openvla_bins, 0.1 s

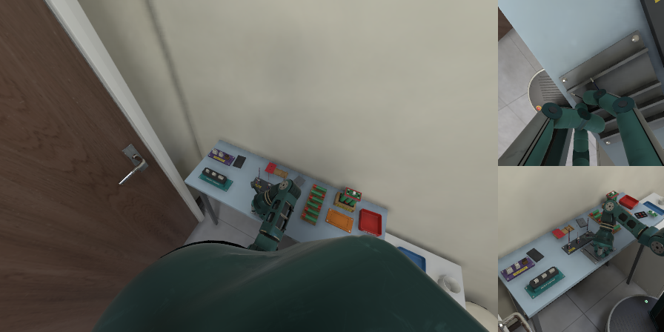R 49 214 828, -10 57 82, 99 7 8, 14, tips 0 22 122, 11 6 152, -10 6 152. Base. Head -35 55. Camera 824, 0 -57 -82

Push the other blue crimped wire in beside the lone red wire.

128 128 129 128 128 128 24 128 128 129 128 128 128 128 128 128 128 128 128 128 128
